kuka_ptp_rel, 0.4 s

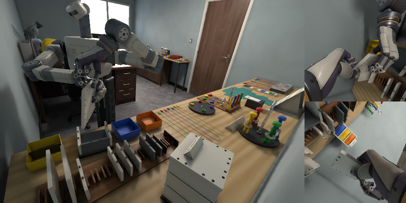R joints 73 -17 -87 75 -6 -32 -18, 532 383 1057, 92 38 2, -37 92 -12, 5, tips 15 35 125, 21 55 126, 4 55 126, -12 69 122, -28 71 109. L joints 87 74 -60 93 105 -78 -52, 550 396 1126, 34 14 -93, -40 92 0, 8, tips 15 -33 125, 21 -56 126, 4 -56 125, -10 -40 66, -21 -39 59. Torso joints 659. Base. Camera 956 738 1314, -87 -21 -44, -27 96 8

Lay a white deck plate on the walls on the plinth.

R: PTP_REL {A1 -0.01, A2 0.07, A3 0.02, A4 0.08, A5 -0.01, A6 -0.01, A7 0.00}
R: GRIP(0.0)
L: PTP_REL {A1 2.18, A2 -1.54, A3 1.00, A4 -1.67, A5 -0.26, A6 -2.99, A7 0.78}
L: GRIP(16.2)
L: SET_thumb({thumb_x 0.0, thumb_y 4.3, thumb_z 0.4})
L: SET_index({index_x 0.1, index_y -5.7, index_z -0.7})
L: SET_middle({middle_x -1.1, middle_y -4.5, middle_z -1.0})
